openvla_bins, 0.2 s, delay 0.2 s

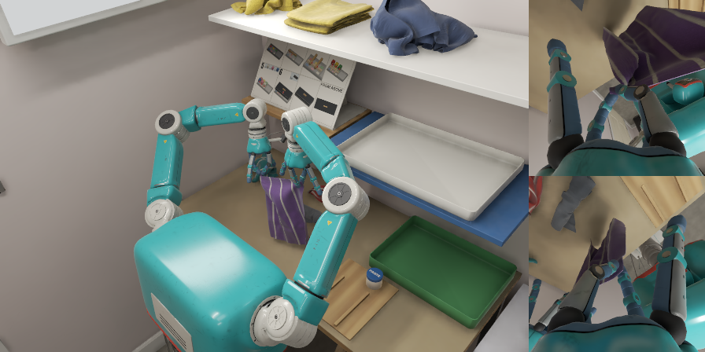R 109 19 1333, 8 81 58, -73 45 -52, 0, tips 0 -5 125, 82 0 119, 0 7 128, -76 0 122. L -10 -13 1474, 9 93 36, 85 11 -52, 0, tips 0 6 122, 83 0 119, 0 -7 121, -75 0 122. Base. Camera 1153, -8 -80 -59

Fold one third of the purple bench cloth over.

127 124 126 128 128 128 0 128 128 128 128 128 128 128 128 128 128 128 128 132 136 130 110 113 118 0 128 128 128 128 128 128 128 128 128 128 128 128 128 128 128
